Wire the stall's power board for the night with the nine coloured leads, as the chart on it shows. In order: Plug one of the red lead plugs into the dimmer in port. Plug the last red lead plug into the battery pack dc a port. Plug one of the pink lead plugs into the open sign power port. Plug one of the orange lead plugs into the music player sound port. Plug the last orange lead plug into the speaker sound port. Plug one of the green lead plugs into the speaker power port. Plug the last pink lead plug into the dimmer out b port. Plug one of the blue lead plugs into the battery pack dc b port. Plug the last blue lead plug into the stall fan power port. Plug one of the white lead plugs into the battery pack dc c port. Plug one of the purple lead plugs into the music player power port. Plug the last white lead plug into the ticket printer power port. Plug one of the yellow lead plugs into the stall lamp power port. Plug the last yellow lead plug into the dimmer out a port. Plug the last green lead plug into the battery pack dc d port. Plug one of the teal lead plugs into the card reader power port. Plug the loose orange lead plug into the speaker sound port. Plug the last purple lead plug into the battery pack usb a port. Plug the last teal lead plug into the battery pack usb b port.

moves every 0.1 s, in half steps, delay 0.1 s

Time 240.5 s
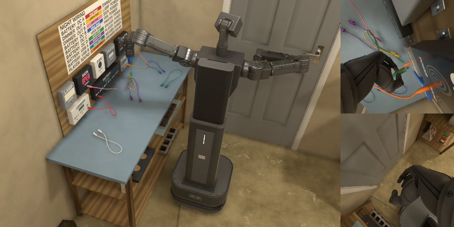C540 R663797735451571551581558496012t514522591i514557592m505536562r492534555l482533550e713738658 L434786770496546589510412546000t515471590i516453591m506462552r491464547l482465543e467712681

L494496501
L489496505
L483496508
L481498508
L481498508
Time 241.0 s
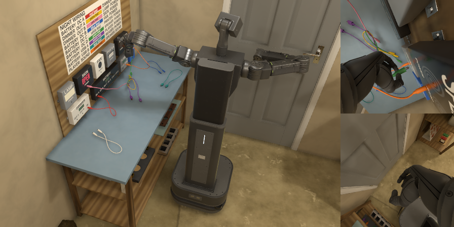C540 R663797735451571551581558496012t514522591i514557592m505536562r492534555l482533550e713738658 L432786771496546589510412547000t515471590i516453591m506462552r491464547l482465543e466714681

L481498506
L482498504502498500500
L486498503
hold
L498500500
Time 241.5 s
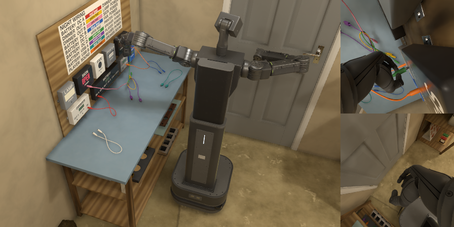C540 R663797735451571551581558496012t514522591i514557592m505536562r492534555l482533550e713738658 L429786773496546589509412546000t515470590i516453591m506462552r491464547l482465543e465717683

L500496498
L497492497
L495494495
L493498497
L490500500
